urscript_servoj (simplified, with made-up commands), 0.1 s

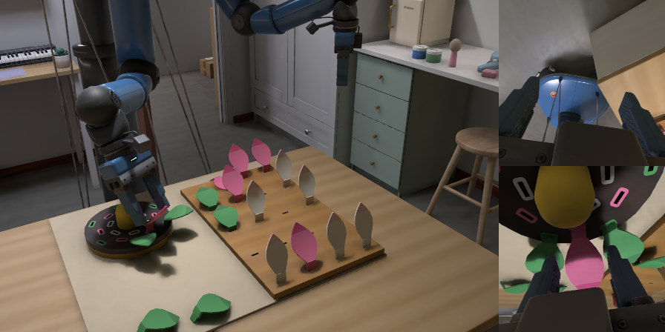R joints 80 -7 110 22 -90 122, 223 -554 81, 41 -14 -90, 34 94 0, 56. L joints -22 32 82 0 -113 21, 571 22 191, 0 0 -100, 0 -100 0, 94. Torso joints 747. Base. Camera 581 -1303 581, -18 87 -45, 98 19 -3
right: servoj([1.4040, -0.1218, 1.9208, 0.3906, -1.5703, 2.1304])
right: rq_move(103)
left: servoj([-0.3758, 0.5519, 1.4290, -0.0022, -1.9796, 0.3747])
left: rq_move(0)
set_torso([0.747])
set_base([0.000, 0.000, 0.0000])

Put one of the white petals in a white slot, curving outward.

right: servoj([1.4100, -0.1227, 1.9365, 0.3914, -1.5858, 2.1303])
set_base([0.000, 0.000, 0.0001])
